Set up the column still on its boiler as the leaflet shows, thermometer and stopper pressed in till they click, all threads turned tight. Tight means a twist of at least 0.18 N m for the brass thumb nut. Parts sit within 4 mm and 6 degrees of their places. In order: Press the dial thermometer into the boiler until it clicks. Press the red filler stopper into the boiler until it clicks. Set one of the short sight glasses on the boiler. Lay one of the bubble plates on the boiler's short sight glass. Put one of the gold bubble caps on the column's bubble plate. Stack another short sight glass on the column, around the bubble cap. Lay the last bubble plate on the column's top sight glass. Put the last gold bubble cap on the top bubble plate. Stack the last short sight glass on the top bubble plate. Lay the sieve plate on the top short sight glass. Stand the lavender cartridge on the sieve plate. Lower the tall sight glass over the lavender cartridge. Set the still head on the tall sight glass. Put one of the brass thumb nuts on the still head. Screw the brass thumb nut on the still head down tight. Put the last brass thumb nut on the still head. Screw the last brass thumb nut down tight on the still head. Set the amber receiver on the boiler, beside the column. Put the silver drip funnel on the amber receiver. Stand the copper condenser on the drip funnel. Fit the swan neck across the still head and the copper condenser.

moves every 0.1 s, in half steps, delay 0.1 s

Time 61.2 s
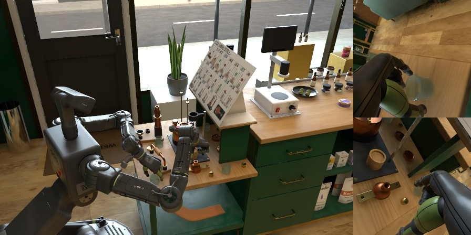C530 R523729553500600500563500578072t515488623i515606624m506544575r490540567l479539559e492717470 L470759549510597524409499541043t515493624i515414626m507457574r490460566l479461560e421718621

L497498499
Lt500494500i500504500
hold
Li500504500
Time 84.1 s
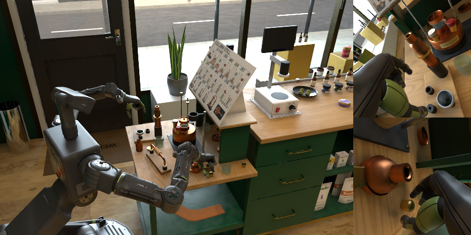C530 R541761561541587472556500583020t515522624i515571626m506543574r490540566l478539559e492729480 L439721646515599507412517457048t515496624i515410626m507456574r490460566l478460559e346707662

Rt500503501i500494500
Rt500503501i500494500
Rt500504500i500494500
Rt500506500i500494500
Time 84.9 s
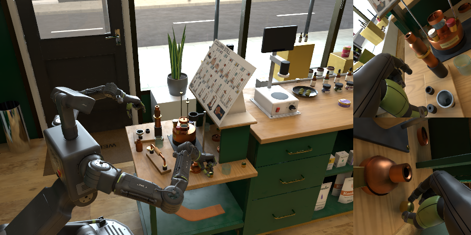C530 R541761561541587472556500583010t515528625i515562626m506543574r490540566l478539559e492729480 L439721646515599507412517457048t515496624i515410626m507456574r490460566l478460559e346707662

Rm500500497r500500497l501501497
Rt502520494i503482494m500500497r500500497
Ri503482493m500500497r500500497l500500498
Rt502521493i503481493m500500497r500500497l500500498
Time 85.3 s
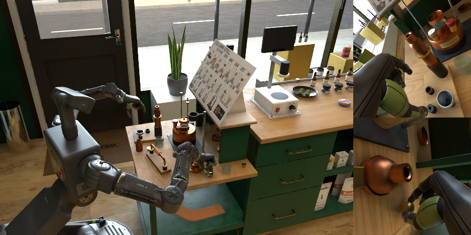C530 R541761561541587472556500583009t515529625i515561625m506544570r490540562l479540556e492729480 L439721646515599507412517457048t515496624i515410626m507456574r490460566l478460559e346707662

Rt502516495i503486495
Rt501505499i501495499m500500501r500500501l501500500
Rt500499500i500501500l500500502
Rt500497500i499503500
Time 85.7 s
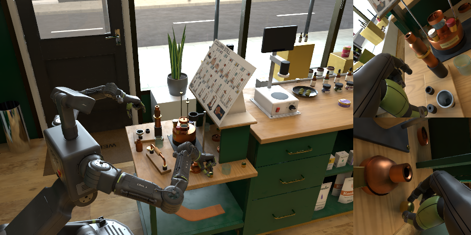C530 R541761561541587472556500583010t515528625i516562626m507544569r490540561l479540555e492729480 L439721646515599507412517457048t515496624i515410626m507456574r490460566l478460559e346707662

Rt500495500i499505500l500500501
Rt500490500i499512500m500500502r500500502l500500502
Rt500493500
Rt500497500i500506500m500499503r500500502
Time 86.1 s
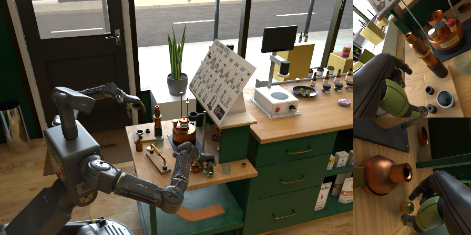C530 R541761561541587472556500583024t515519625i515572626m507544571r490540563l478540557e492729480 L439721646515599507412517457048t515496624i515410626m507456574r490460566l478460559e346707662

Rm500500502r500500502l500500502
Rm500500502r500500502
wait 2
R502500496m500500501
R504500495t500506500i500493500
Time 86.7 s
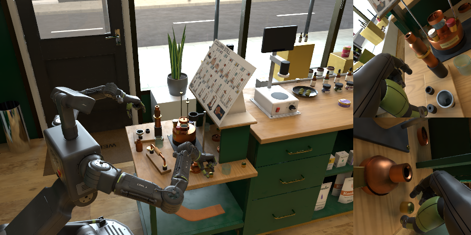C530 R541762560541587472556500583024t515520625i515574626m507543574r490540566l478540559e492729480 L439721646515599507412517457048t515496624i515410626m507456574r490460566l478460559e346707662

R502500496
Ri500493500
Rt500505500i500493500
Rt500505500i500493500
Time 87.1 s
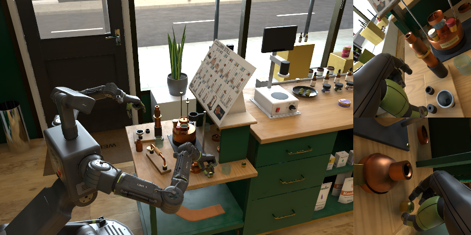C530 R542762560541587472556500583014t515526625i515565626m507543574r490540566l478540559e492729480 L439721646515599507412517457048t515496624i515410626m507456574r490460566l478460559e346707662

Rt500505500i500493500
Rt501503499i501494498
Rt501511497i502488496m500500498r500501499l501500499
Rt502519494i503482493m500500497r500500497l501500497
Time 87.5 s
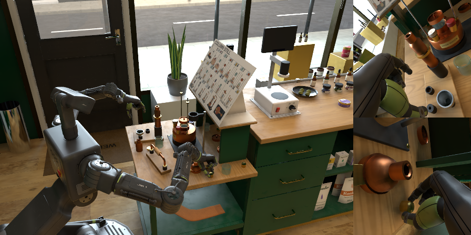C530 R542762560541587472556500583010t515527625i515561626m507543574r490540565l478540559e492729480 L439721646515599507412517457048t515496624i515410626m507456574r490460566l478460559e346707662

Rt502522493i503481493
Rt502522493i503480493m500500497r500500497
Rm500500497r500500497l501500498
Ri504480492m500500497l501501498
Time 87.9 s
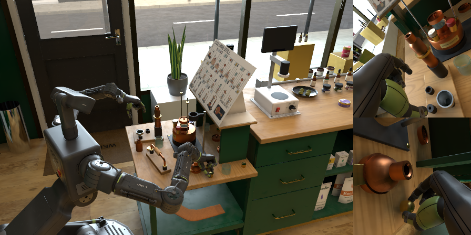C530 R542762560541587472556500583009t515529624i515561626m507544570r490540562l479540556e492729480 L439721646515599507412517457048t515496624i515410626m507456574r490460566l478460559e346707662

Rm500500497r500500497l500500498
Rm500500497r500500497l500500498
R500494500
R494478506499498498500t504521494m500500497r500501498l500501498
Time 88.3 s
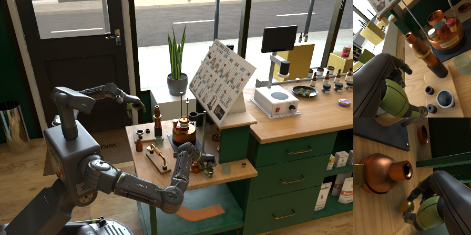C530 R542762560541587472556500583009t513529624i518561626m507544567r491540558l479540553e492729480 L439721646515599507412517457048t515496624i515410626m507456574r490460566l478460559e346707662

R489458517498494497500e508480516
R476444537498490494500e510476527
R464438554497484492500t505521493m500501498r499501499l500501499
R451438568496480491500
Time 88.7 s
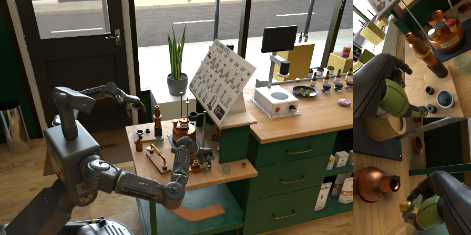C530 R537751568547585474550499587009t514528624i518561626m507544564r490541557l478541552e494725485 L439721646515599507412517457048t515496624i515410626m507456574r490460566l478460559e346707662

R441444571496478491500
R435452573496478491500r500502499
R431456571497480492500
R429460570498480494500
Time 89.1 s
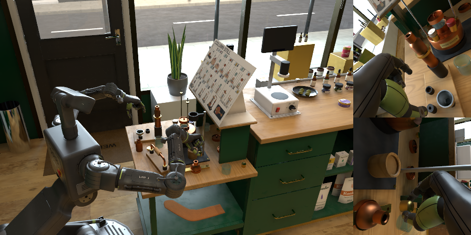C530 R524741584556580480535499594009t515529624i518561626m507545563r490543556l478542551e495721498 L439721646515599507412517457048t515496624i515410626m507456574r490460566l478460559e346707662

R429462570499480496500e498476563
R431460571501480497500
R435456573501480497500 L499496498
R442450576500480500500
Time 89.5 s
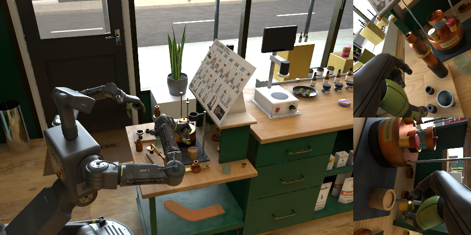C530 R510732600561579488521499598009t515529624i518561626m507545563r490543556l478542551e494717512 L439721646515599507412517457048t515496624i515410626m507456574r490460566l478460559e346707662

R449448576499480503500
R459444579501480504500t505521494
R471444583502480506500
R490448588501478509500
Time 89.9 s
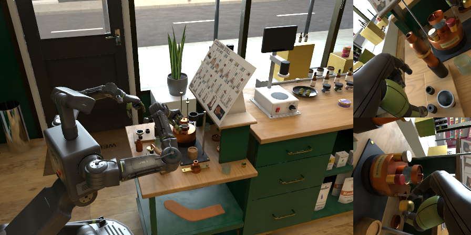C530 R501721618559581497506500600009t517528624i518561626m507545563r490543556l478542551e489709528 L439721646515599507412517457048t515496624i515410626m507456574r490460566l478460559e346707662

R509460587500480512500
R526474576500482512500 L501498497
R532488560500486512500
R531502540501490509500
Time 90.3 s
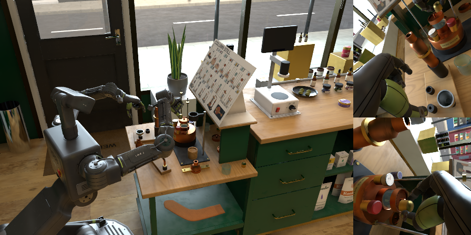C530 R504716636551586503493501600009t517528625i518561626m507545563r490543556l478542551e481703542 L439721646515599507412517457048t515496624i515410626m507456574r490460566l478460559e346707662

R521510522502494503500
R512508507
R506502498
R502498496
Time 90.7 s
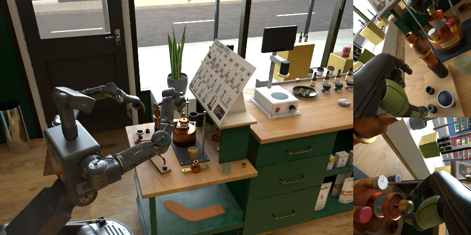C530 R507718639550587505490500600009t517528625i518561626m507545563r490543556l478542551e479703544 L439721646515599507412517457048t515496624i515410626m507456574r490460566l478460559e346707662

hold
hold
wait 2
R501498494
hold
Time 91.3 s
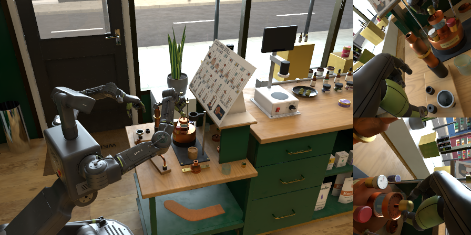C530 R508718639550586505490500600009t517528625i518561626m507545563r490543556l478542551e479703544 L439721646515599507412517457048t515496624i515410626m507456574r490460566l478460559e346707662

hold
hold
R502498499
R504498499499500498500
R506500501
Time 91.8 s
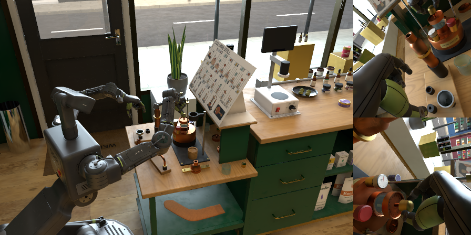C530 R508718639550586505490500600009t517528625i518561626m507545563r490543556l478542551e479703544 L439721646515599507412517457048t515496624i515410626m507456574r490460566l478460559e346707662

R503502501
R499504498
R498506497
R499508496
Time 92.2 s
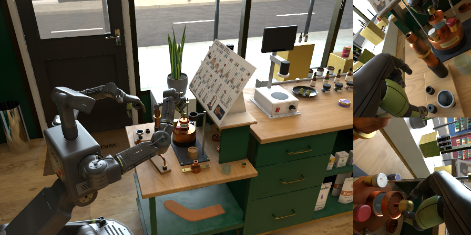C530 R508719639551586504490501600009t517528625i518561626m507545563r490543556l478542551e479703544 L439721646515599507412517457048t515496624i515410626m507456574r490460566l478460559e346707662

R501508497
R501506497
R498508497
R498508497
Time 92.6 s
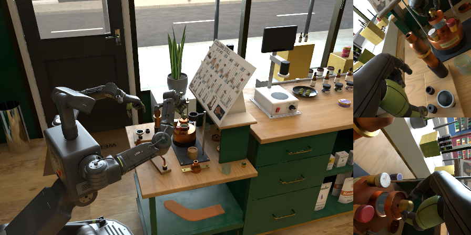C530 R509721639551586504490501600009t517528625i518561626m507545563r490543556l478542551e479705544 L439721646515599507412517457048t515496624i515410626m507456574r490460566l478460559e346707662

R501508497t502522493i501481493
R501508497
R501508497
R498508497
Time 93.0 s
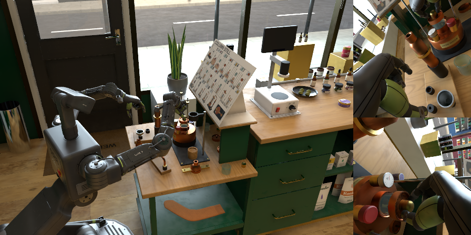C530 R509723639551586505490500600009t517529625i515561626m507545563r490543556l478542551e479706543 L439721646515599507412517457048t515496624i515410626m507456574r490460566l478460559e346707662

R501512497
R501498497
hold
hold
